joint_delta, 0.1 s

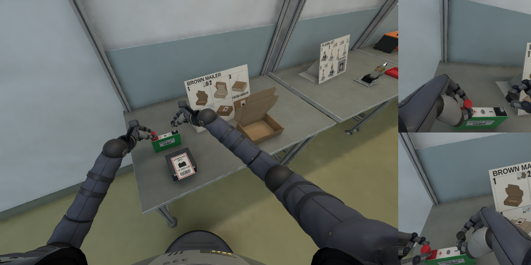R joints 43 7 -50 81 32 -49 64, 615 120 994, -1 71 -71, 100 2 0, 7, tips 16 31 124, 15 61 125, 7 45 63, -10 43 56, -22 41 51. L joints 5 27 -10 112 15 -56 74, 571 224 962, 43 -56 -71, -80 -60 0, 8, tips 16 -29 125, 16 -59 125, 7 -45 65, -10 -43 58, -21 -41 52. Torso joints 794. Base. Head 0 50. Camera 127 0 1501, 64 0 -77, 0 -100 0

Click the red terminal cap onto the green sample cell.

R500500500500499500501493t501507498i501493498m500500501r500500501l501500501 L494499500494498510498492t501493499i501507498m500500500r500500499l500499500 B500500500
